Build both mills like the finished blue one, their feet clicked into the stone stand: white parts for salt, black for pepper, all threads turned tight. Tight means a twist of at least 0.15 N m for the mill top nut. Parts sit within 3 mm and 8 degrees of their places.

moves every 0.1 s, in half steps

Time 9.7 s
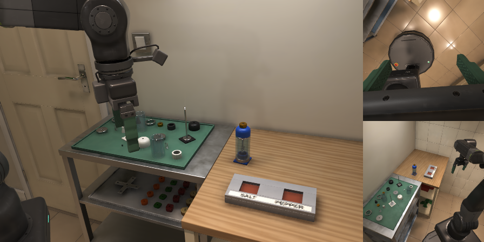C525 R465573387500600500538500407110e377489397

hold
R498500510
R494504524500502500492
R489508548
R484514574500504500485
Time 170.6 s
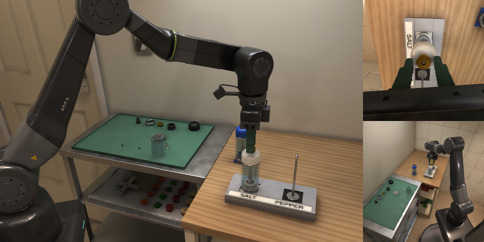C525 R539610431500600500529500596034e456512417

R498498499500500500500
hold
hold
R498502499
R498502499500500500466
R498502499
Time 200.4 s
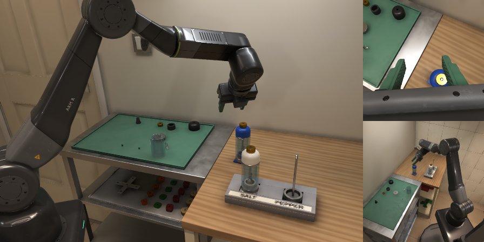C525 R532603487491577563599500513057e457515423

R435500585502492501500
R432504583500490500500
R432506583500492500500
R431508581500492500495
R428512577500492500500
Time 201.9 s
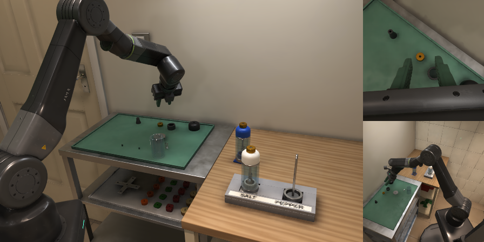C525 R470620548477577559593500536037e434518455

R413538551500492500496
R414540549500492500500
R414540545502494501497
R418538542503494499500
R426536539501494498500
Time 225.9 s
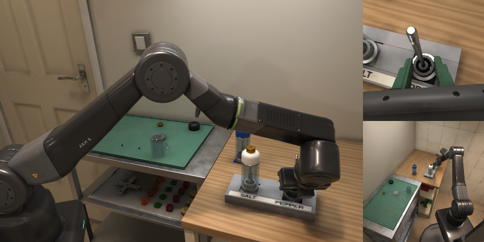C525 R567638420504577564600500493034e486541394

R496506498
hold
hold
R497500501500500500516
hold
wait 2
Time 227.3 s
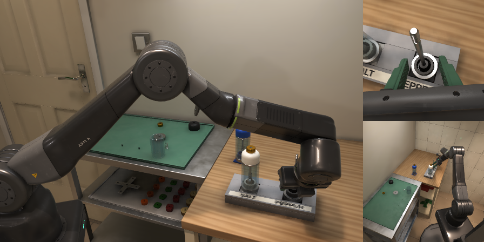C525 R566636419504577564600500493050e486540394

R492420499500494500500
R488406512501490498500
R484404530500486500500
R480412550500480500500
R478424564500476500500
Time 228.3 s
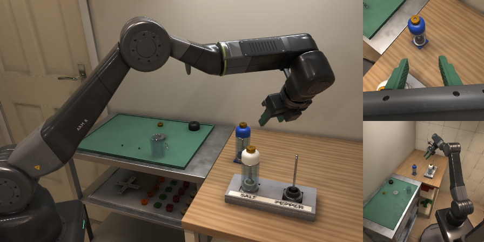C525 R555598451479577560594500534050e477530409

R459474591500468500497
R452480588502468501497
R446488585502466501500
R439496582500464500500
R433502580500464500497
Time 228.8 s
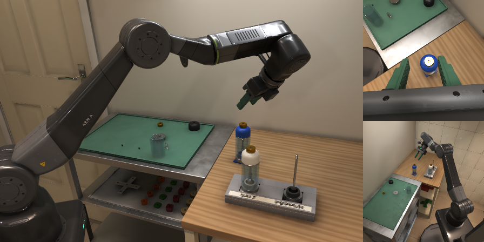C525 R541595475460577550578500562044e475532423

R426512572500464500500
R423520564500464500500
R420528556502466501500
R417534548502468501495
R415538538500468500500
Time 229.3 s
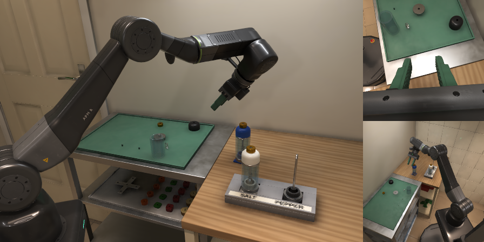C525 R522602491447576536556500583039e468532436

R415542534500470500497
R414548530500472500500
R415552523500472500497
R415552519500472500500
R415554519500474500497
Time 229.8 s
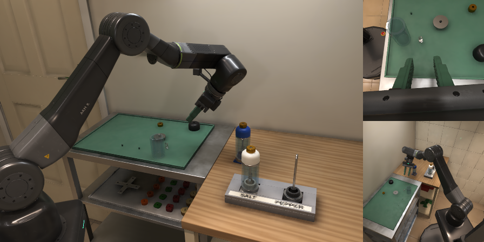C525 R496617499438576519529500596030e460530446

R417556518500474500500
R420558517500474500500
R429560516500478500500
R439558514500482500500
R462546507500488500500
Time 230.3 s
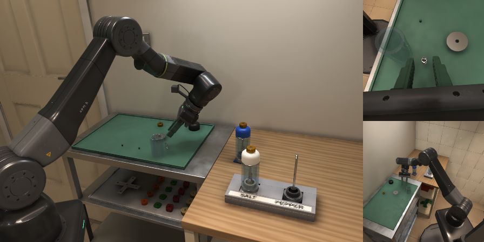C525 R477634504436576505509500600030e454533456

R481532503501494498500
R494514499
hold
R499498497500500500500
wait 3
R500496496
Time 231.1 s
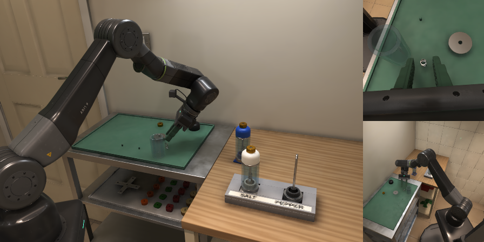C525 R476637505436577504507500600030e454534458

hold
hold
hold
R495506498
R493514497
R487524499
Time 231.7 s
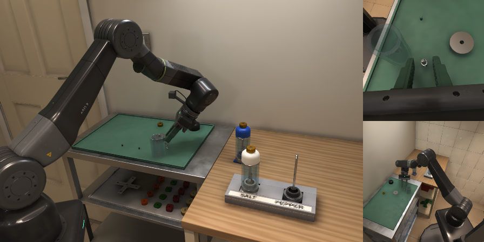C525 R476638504436577504507500600030e454535459

R483532499
R486528498
R490518498
R495508498
hold
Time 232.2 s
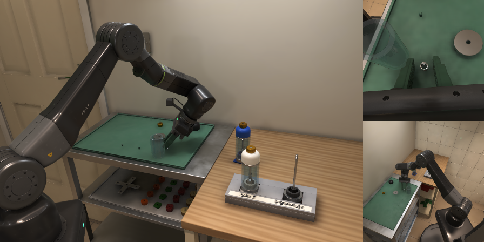C525 R473645504436577504507500600030e454537461

hold
R498498499500500500470
hold
R499498497
hold
hold
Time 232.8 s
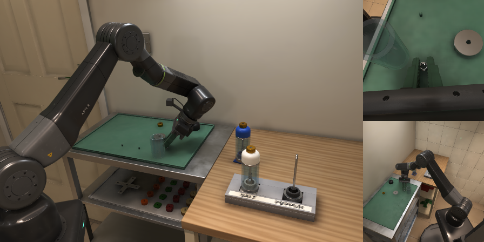C525 R473645504436577504507500600011e454537461

hold
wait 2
R502484496500502500500
R508468493500504500500
R524450485500510500500
R540434479500516500500
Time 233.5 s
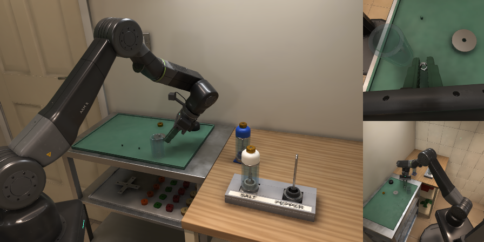C525 R477637502436577508513500599011e454534457

R554424472500522500500
R561426466500524500500
R564428465500526500500
R566428466500526500500
R567428464500526500500
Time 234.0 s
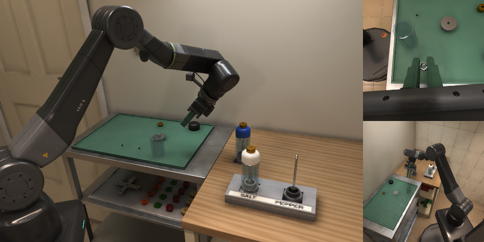C525 R494617494440577523536500593011e457525444

R569428463500526500500
R569430463500528500500
R569432463502528501500
R569436459502528501500
R571442453500530500500
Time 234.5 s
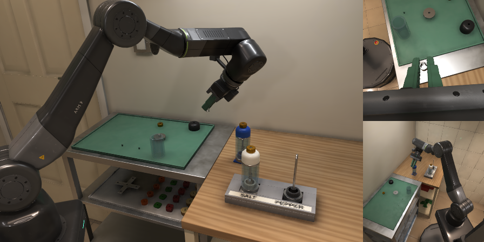C525 R514599483448576538559500580011e461522432

R572448447500532500500
R573454441500534500500
R572464433501536498500
R571474429501536498500
R569484424500536500500
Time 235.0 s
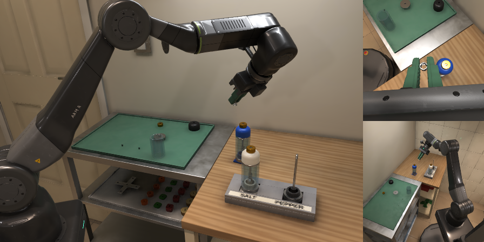C525 R533589468462577552581500559011e466520419

R568494421500538500500
R564504417500538500500
R560512415500536500500
R556520415498534499500
R554524415499534497500
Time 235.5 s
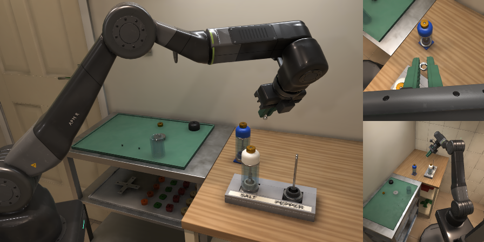C525 R552592443484577562597501525011e470522406

R554528415501536498500
R553532416500536500500
R549536421498532499500
R542538431498526499500
R527534455500518500500
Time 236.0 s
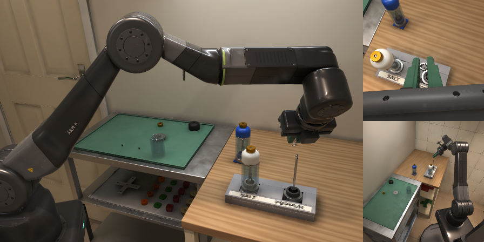C525 R565601423501577564600500498011e475526396

R512526479500510500500
R501514492
hold
hold
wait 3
R497498503
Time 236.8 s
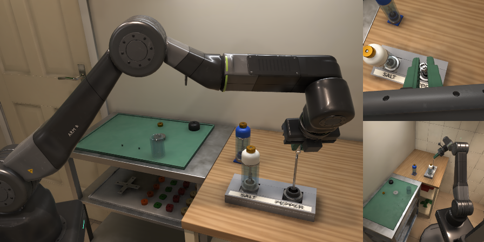C525 R567605420504577564600501494011e477528394

R496498505
hold
hold
hold
R498504499
R498512499
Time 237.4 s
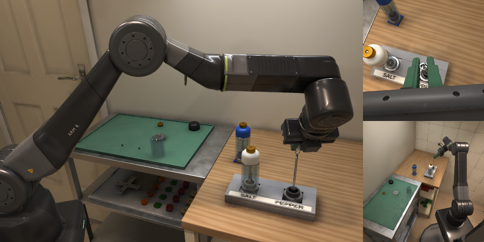C525 R567605420504577564600501494011e477527394

R497514501
R497510501
hold
hold
hold
R497506501
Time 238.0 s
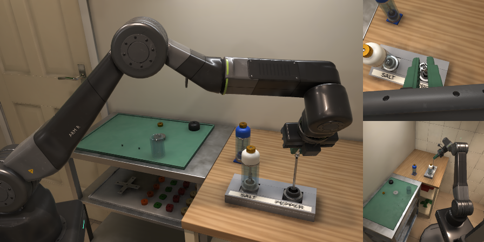C525 R567608420504577564600501494011e477528394

R497518501
R498536499
R498552499
R498566499
R498572499
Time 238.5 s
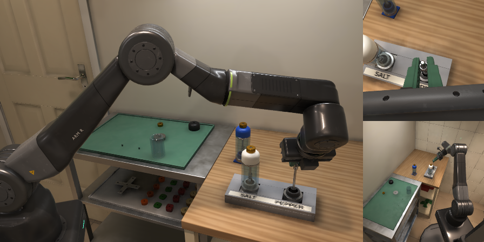C525 R567619420504577564600501494011e481533394

R497566501
R498558499
R498540499
R498524499
R497510501
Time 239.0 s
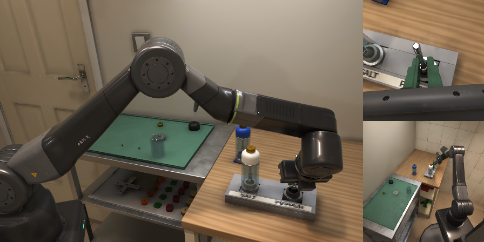C525 R567633420504577564600501494011e485539394

hold
hold
hold
R498498499501500498517
hold
hold
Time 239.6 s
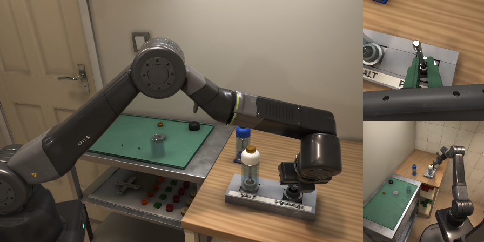C525 R567634420504576564600500494011e485539394

hold
hold
R497498501
hold
hold
R497488492
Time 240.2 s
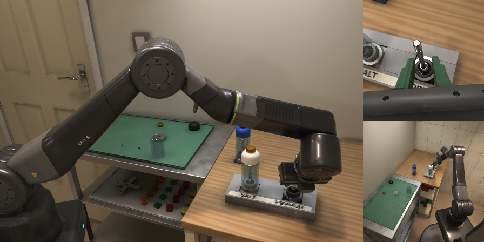C525 R567633420504576564600500494028e485539394

R496474480
R490454465498502499500
R476442456497502501500
R448448465493506501500
R420466484488508501500
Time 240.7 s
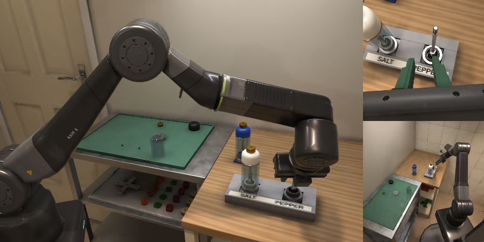C525 R558622411506579561599500490028e477529391

R403482507486508502500
R400496518486510502500
R399504525486512502500
R399504529484510502503
R403502535483510503500
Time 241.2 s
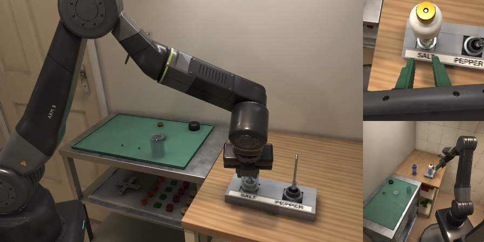C525 R531621417511587549598499480028e457509397

R405502541485512504505
R407502546485512504500
R410502549484510506500
R412502555484510506500
R417502559484512506506
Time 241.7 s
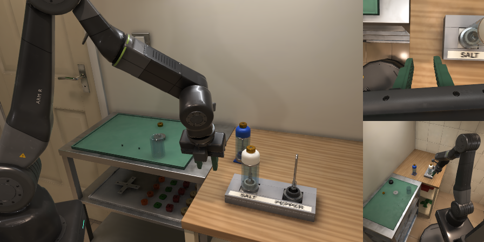C525 R507622431511593534595500469039e439499406

R421502563485512504500
R424502567485512504504
R428502573486512507500
R434502578486512507505
R438502580486512507500
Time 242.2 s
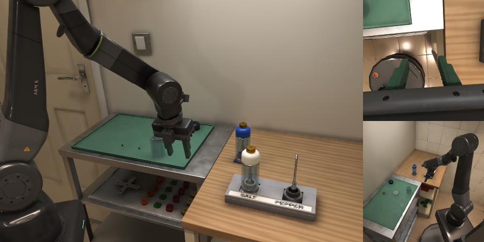C525 R487623451509598519591499458048e426496416

R443502584488510508505
R448502586488510508500
R454502589489512506505
R455502590490512507500
R459502591490510508504
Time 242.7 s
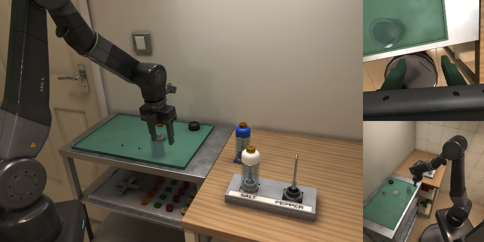C525 R474624476505600506586499449062e421498429

R465500587490508508500
R468500580492508507500
R476500557496506505500
R485500533497504503500
R492498512
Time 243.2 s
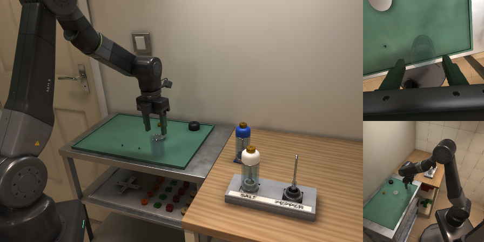C525 R467624492500600499583499444062e420504441

R497498503502500501503
hold
hold
hold
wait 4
R502500496
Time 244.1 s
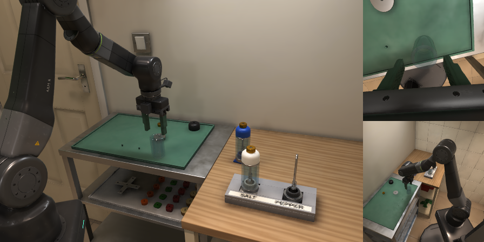C525 R467624492500600500583500445065e420504442

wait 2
R499498497
hold
R499500497
R499508497
R499518497
R499532497
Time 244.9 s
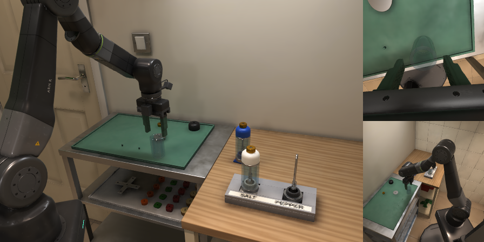C525 R468626492500600500583500444065e421504443

R500542496
R500536496
R499522497
R497510497
hold
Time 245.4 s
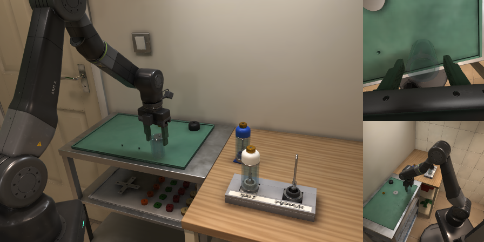C525 R467634492500600500583500444065e424507447

hold
R500498500500500500460
R500498500500500500460
R499498497500500500460
R499498497
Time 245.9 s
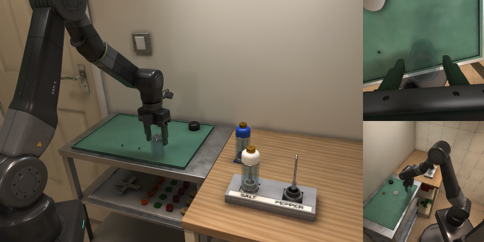C525 R467634492500600500583500444052e424508447

R499498497500500500460
R499498497500500500490
R499498497500500500490
R498498499500500500490
hold
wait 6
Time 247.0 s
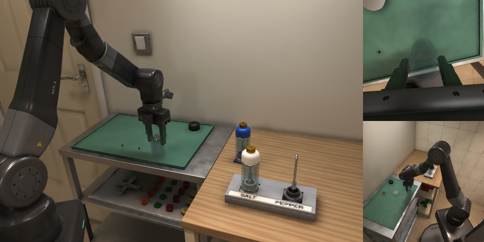C525 R467634492500600500583500444049e424508447

R504488495500502500500
R510472492
R525456478500506500500
R542444466501510498500
R555438457500510500500
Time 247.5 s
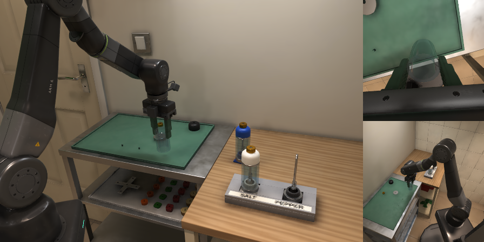C525 R475624486500600500580500440049e424504441

R562438451500512500500
R567440449500514500500
R568442447500514500500
R568446447498514499500
R568446447498514499500
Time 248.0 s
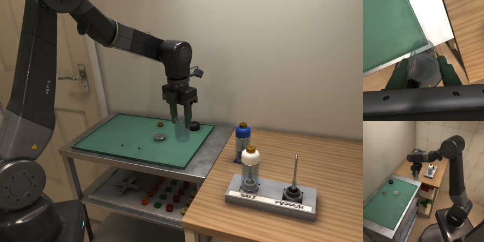C525 R493608473500600500572500430049e428501430

R568448445501514498500
R571450444501514498500
R571454444500516500500
R573458445498516499500
R575464441498516499500
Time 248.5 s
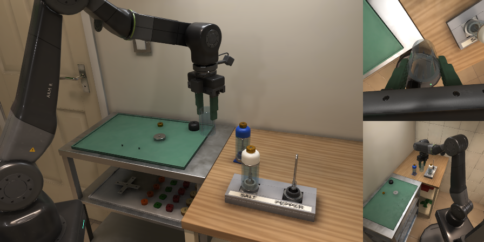C525 R514596458500600500561500420049e434501423

R575468440500516500500
R577472440500516500500
R577476440500516500500
R577482440501516498500
R578484439499516497500
